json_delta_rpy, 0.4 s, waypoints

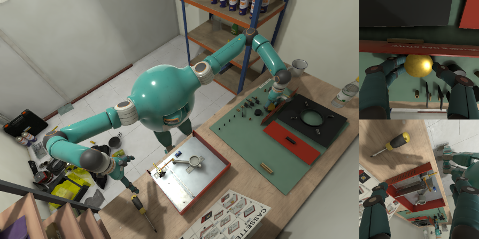R 364 -333 201, 7 25 -96, -98 20 -1, 126, tips 0 -75 145, 12 74 147, -12 74 147. L 365 508 28, 0 0 -100, 15 -99 0, 51, tips 0 34 145, 12 -33 146, -12 -34 146. Base. Camera 727 -192 972, -52 18 -83, 51 85 -13

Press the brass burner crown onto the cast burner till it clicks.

{"right": {"thumb": {"thumb_x": 0.0, "thumb_y": -0.3, "thumb_z": -0.3}, "index": {"index_x": 0.0, "index_y": 0.4, "index_z": -0.1}, "middle": {"middle_x": 0.0, "middle_y": 0.4, "middle_z": -0.4}}, "left": {"position": {"x": 0.0, "y": 0.0, "z": 5.1}, "grip": 0.29, "thumb": {"thumb_x": 0.0, "thumb_y": -41.4, "thumb_z": -18.0}, "index": {"index_x": 0.0, "index_y": 34.0, "index_z": -11.0}, "middle": {"middle_x": 0.0, "middle_y": 33.4, "middle_z": -10.5}}, "base": {"forward": -0.1, "left": -0.1, "turn_left": 0.0}}
